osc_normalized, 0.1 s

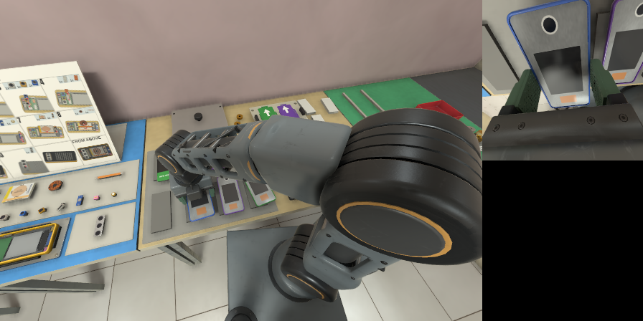R 254 270 61, 0 0 -100, 23 -97 0, 68. Base. Head -4 54. Camera 13 162 548, 58 -4 -81, -7 -100 0

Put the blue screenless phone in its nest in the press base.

[0.033, -0.115, 0.066, 0.004, -0.001, -0.012, -0.31, 0.000, 0.000, 0.000, 0.000, 0.000]
